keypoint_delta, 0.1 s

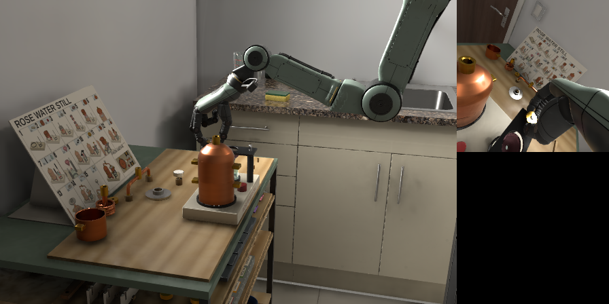R -43 488 1477, 0 100 -1, -100 0 6, 20, tips 19 36 148, 30 77 149, 8 74 149, -13 50 69. Base. Camera 1504, 0 33 94, 100 -1 0

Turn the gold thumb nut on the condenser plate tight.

R499500499485500495517500507t502513496i499495499m500494498r500500499 B500500500
